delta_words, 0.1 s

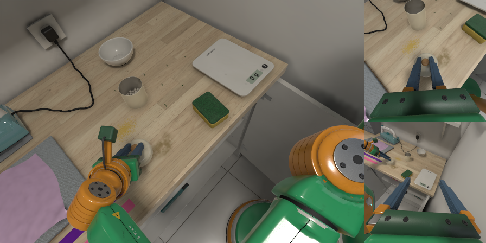R 348 166 327, -77 50 40, 40 -12 91, 80. L -165 467 202, -3 73 68, 100 0 4, 20. Camera 1434, -8 86 50, 100 9 0

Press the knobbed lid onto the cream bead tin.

R right 0 tipaway 0 L left 3 up 33 away 22 ccw 2 close 3
